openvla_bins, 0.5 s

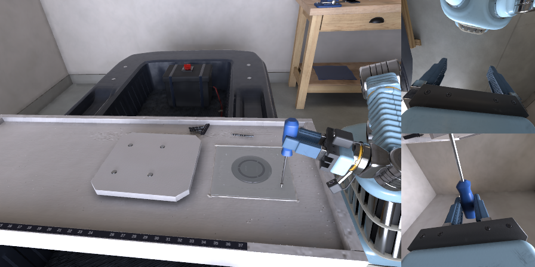R 199 9 572, -94 -30 19, -33 57 -75, 29. L 819 -76 585, 7 80 59, 99 2 -14, 94. Camera 1298, -7 -81 -59

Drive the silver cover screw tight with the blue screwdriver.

128 128 128 122 67 83 0 128 128 128 128 128 128 255
